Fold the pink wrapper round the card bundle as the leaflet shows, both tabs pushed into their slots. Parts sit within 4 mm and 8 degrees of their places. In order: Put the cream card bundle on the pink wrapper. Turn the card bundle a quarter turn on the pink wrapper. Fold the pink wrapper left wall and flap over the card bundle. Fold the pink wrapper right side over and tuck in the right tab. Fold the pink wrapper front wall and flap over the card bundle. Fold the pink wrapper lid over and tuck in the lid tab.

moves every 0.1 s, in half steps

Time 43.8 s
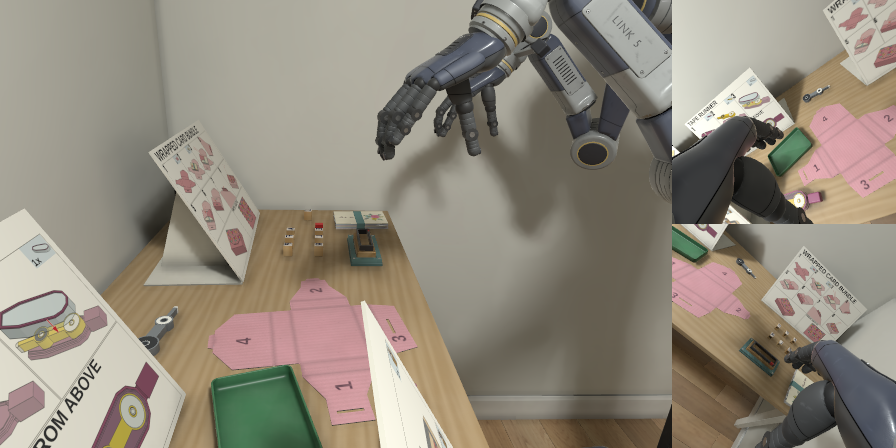C520 R571532498500600500401500487096t515488623i521606624m504606625r487607622l472604602e647539506 L530523395500600500599500513096t515512623i521394624m504394625r487393622l472396602e608526379

R503498497 L503498497
B503499502
B512496508
R500500500 B523491515
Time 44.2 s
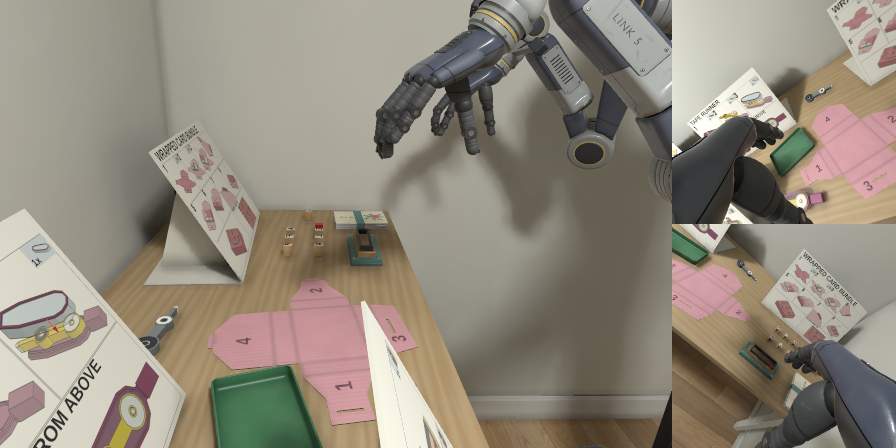C520 R570532498500600500401500486096t515488623i521606624m504606625r487607622l472604602e644539507 L529522394500600500599500514096t515512623i521394624m504394625r487393622l472396602e606526378

L493504499 B533488521
L490506502 B542485527
B548483531
B551482533
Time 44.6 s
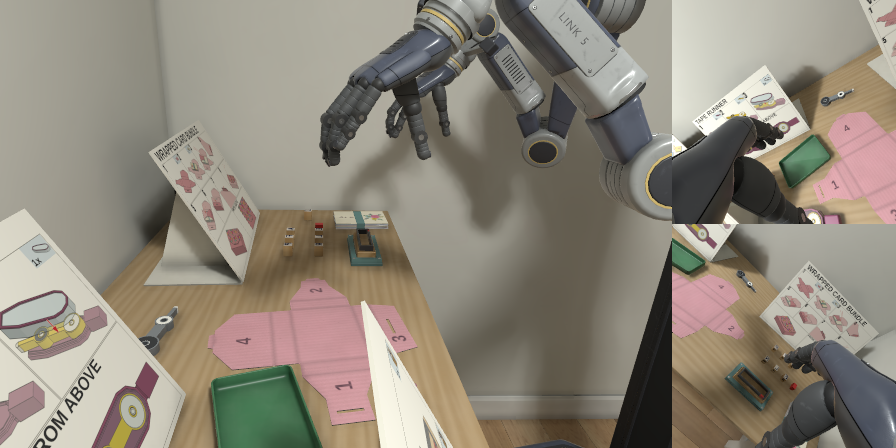C520 R541533492500600500403500477096t515488623i521606624m504606625r487607622l472604602e619539508 L510523385500600500597500523096t515512623i521394624m504394625r487393622l472396602e591526377

B552483533
B549483532
B544485529
B536487524
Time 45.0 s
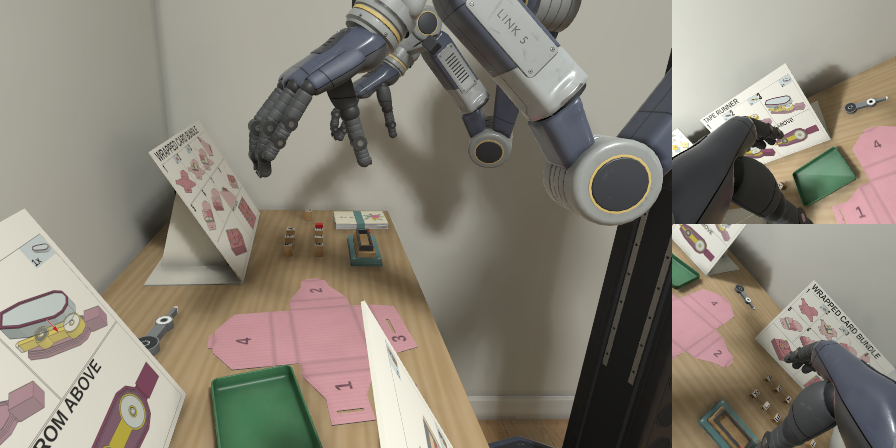C520 R513533483500600500405500468096t515488623i521606624m504606625r487607622l472604602e589539506 L492523374500600500595500533096t515512623i521394624m504394625r487393622l472396602e574526373

B527490517
B516494510
hold
hold
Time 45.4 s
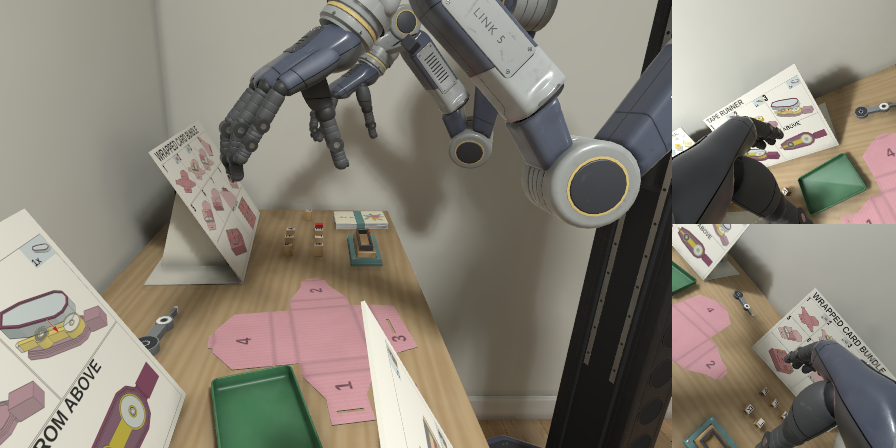C520 R506533481500600500406500465096t515488623i521606624m504606625r487607622l472604602e578539505 L488523371500600500594500535096t515512623i521394624m504394625r487393622l472396602e568526372

hold
hold
hold
hold
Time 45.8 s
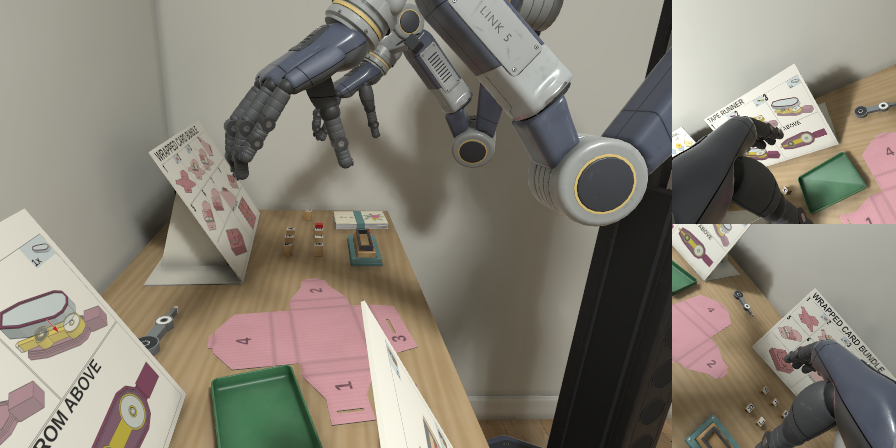C520 R506532481500600500406500465096t515488623i521606624m504606625r487607622l472604602e578539505 L488523371500600500594500535096t515512623i521394624m504394625r487393622l472396602e568526372

hold
hold
hold
hold
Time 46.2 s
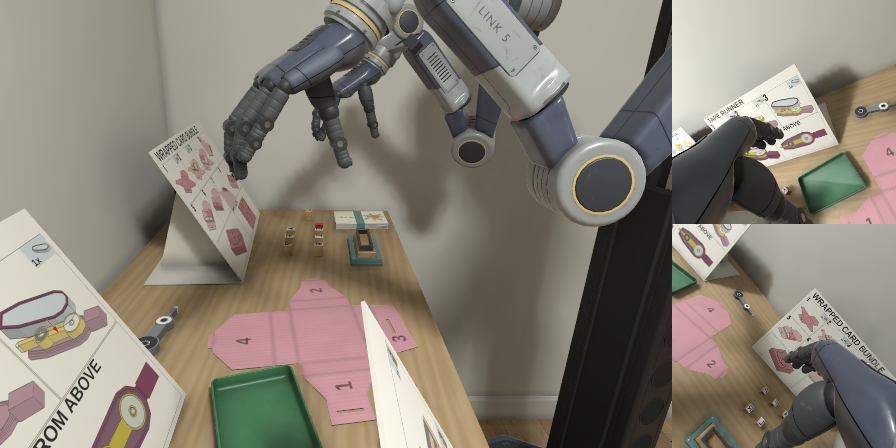C520 R506532481500600500406500465096t515488623i521606624m504606625r487607622l472604602e578539505 L488522371500600500594500535096t515512623i521394624m504394625r487393622l472396602e568526372

R501502498 L501502498
R501512498e499512502 L501512498e498512499
R501528498e497528503 L501528498e498528499
R503540500e500540500 L504542498e500540500
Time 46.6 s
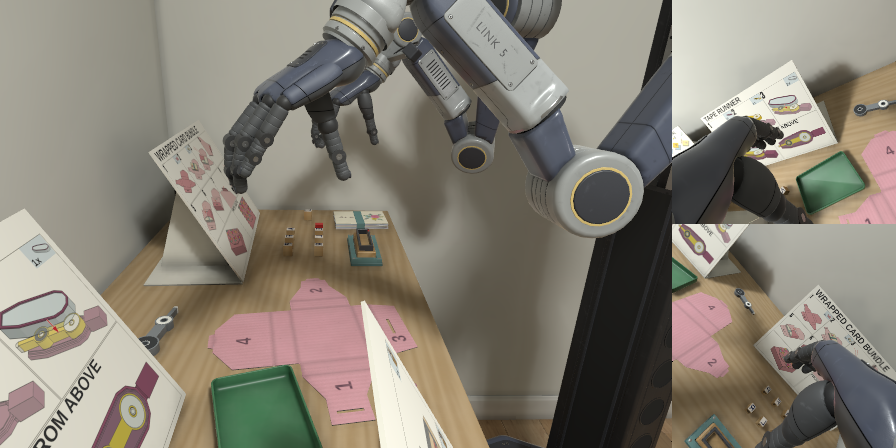C520 R506537481500600500406500465096t515488623i521606624m504606625r487607622l472604602e578542505 L488527371500600500594500535096t515512623i521394624m504394625r487393622l472396602e568529372

R503548500e505546491 L504548498e504544501
R503548500e506546490 L503548500e504544501
R504542498e501542496 L503542500e500540500
R504534498e493536508 L503532500e496536499
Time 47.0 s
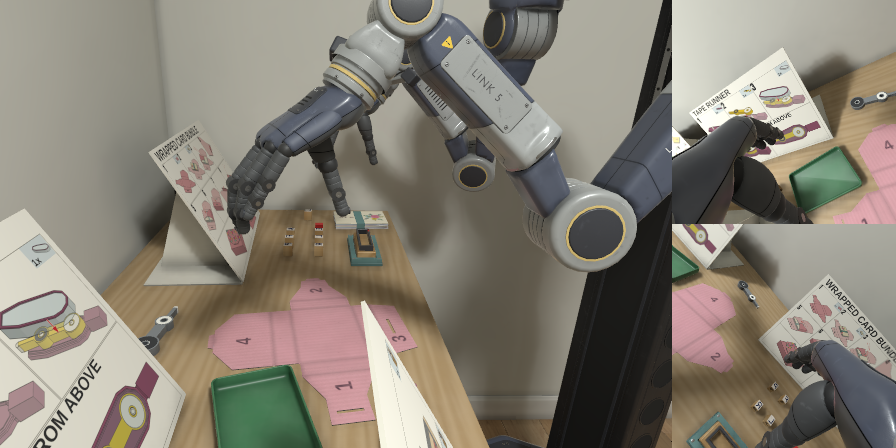C520 R506547481500600500406500465096t515488623i521606624m504606625r487607622l472604602e579552503 L488537371500600500594500535096t515512623i521394624m504394625r487393622l472396602e569539372

R503520500e486526519 L503518500e490528499
hold
hold
hold
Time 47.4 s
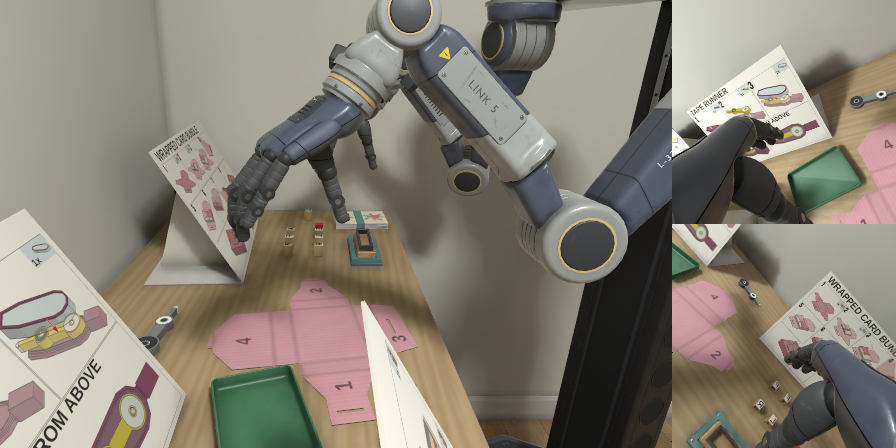C520 R506549481500600500406500465096t515488623i521606624m504606625r487607622l472604602e577556505 L488539371500600500594500535096t515512623i521394624m504394625r487393622l472396602e567542372

hold
L503500497
hold
R499498502500502500500
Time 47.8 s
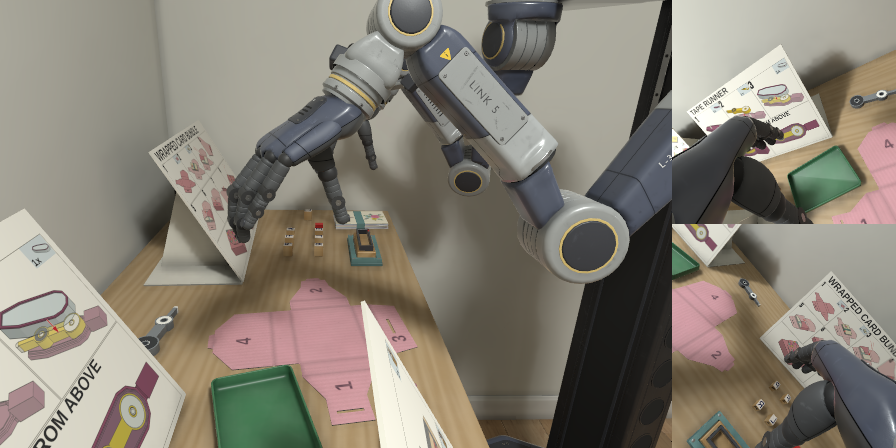C520 R506549481500600500406500466096t515488623i521606624m504606625r487607622l472604602e578556505 L488539371500600500594500535096t515512623i521394624m504394625r487393622l472396602e567542372

R496494505500504503500
R491490511500508506500e493502496
R484488515500512506500e488502492
R480486520502514507500e485502493
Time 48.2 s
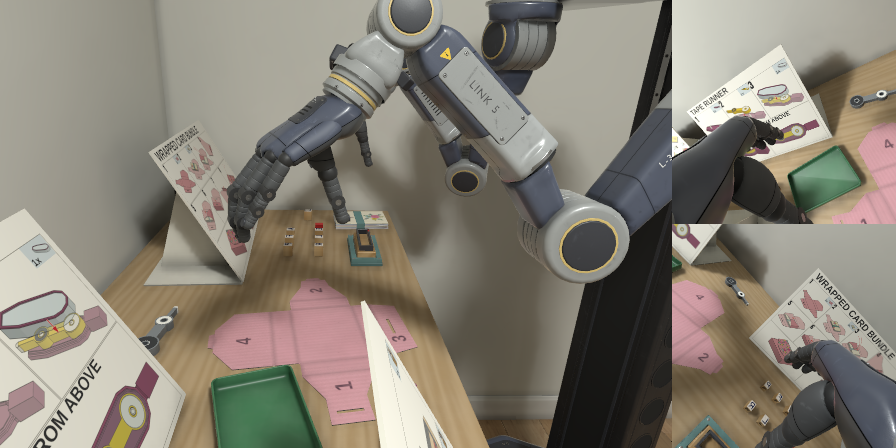C520 R503547484497600500404497472096t515488623i521606624m504606625r487607622l472604602e576556505 L488539371500600500594500535096t515512623i521394624m504394625r487393622l472396602e567542372

R476482524501516508500e484502491
R474478530499520510500e482502490
R472476536500524513500e479502487
R470474541500526513500e478504486
